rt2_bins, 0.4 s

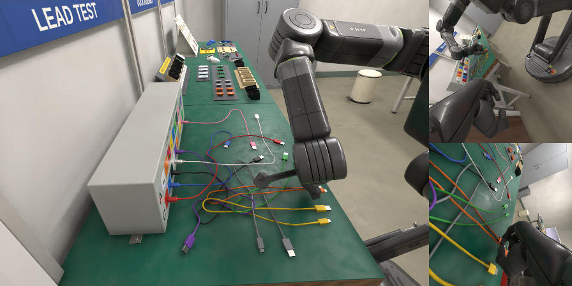R 320 -45 15, -41 4 -91, -9 -100 0, 0, tips 17 43 105, 19 57 106, 6 45 63, -10 43 56, -22 41 51. L 267 476 80, 26 -1 -97, 0 100 -1, 10, tips 18 -29 106, 17 -65 108, 6 -43 74, -10 -41 66, -22 -39 60. Base. Camera 572 330 431, -3 -83 -56, -100 5 -2

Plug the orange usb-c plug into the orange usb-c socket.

0 128 128 131 128 128 128 255 128 126 130 127 129 129 128 128 130 128 128 129 128 128 128 128 128 128 128 128 128 230 128 128 128 128 128 128 128 128 128 128 128 128 128 128 128 128 128 128
